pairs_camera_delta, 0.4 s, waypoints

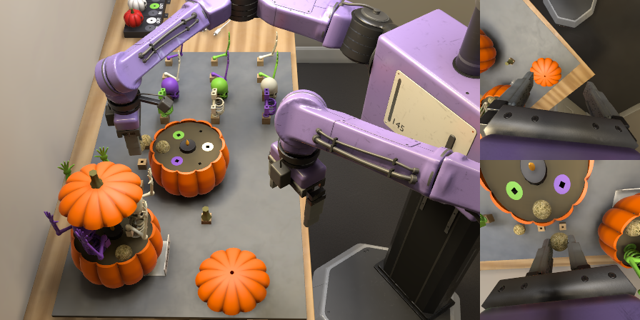R -242 -37 1262, 1 65 76, 10 76 -65, 30. L 98 71 998, 2 65 76, 54 63 -55, 94. Base. Camera 1100, -2 -65 -76

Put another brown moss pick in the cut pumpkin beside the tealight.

R: position x=+109 y=-54 z=+33 rotation rx=-0.4 ry=-27.7 rz=-33.1 grip=-3 | L: position x=+0 y=-1 z=+0 rotation rx=-0.1 ry=+0.0 rz=+0.0 | base forward=+0 left=+0 turn_left=+0.0
